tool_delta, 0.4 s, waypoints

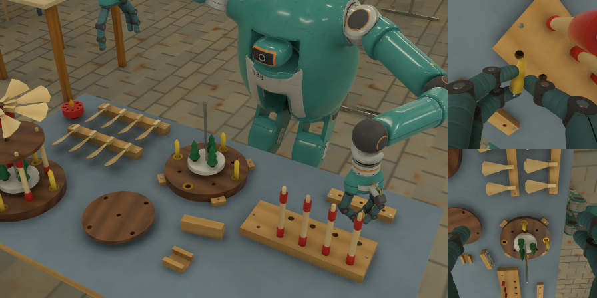R -286 569 1301, 4 100 -1, 49 0 87, 115, tips 0 -67 146, 12 65 146, -12 65 147. L 319 836 873, 7 100 2, -97 7 -22, 2, tips 0 9 144, 12 -12 146, -12 -8 146. Base. Camera 1709, 0 59 81, 100 0 0

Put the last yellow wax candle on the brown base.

R500500500500500500501t500500499i500500500m500500500 L447562460501506557498t500495498i500506498m500502499 B501500500
